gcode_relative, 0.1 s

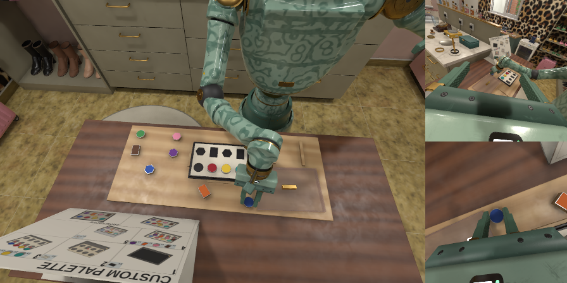R 609 -138 836, 44 -7 -89, -16 -99 0, 29. L 400 208 1197, 54 -81 -21, -83 -55 -2, 110. Base. Camera 782 -222 1484, -50 -6 -86, -9 100 -2

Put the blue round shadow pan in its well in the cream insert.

T1 G91 G1 X-0.7 Y0.1 Z0.4 A0.0 B0.3 C-0.3 S43.1
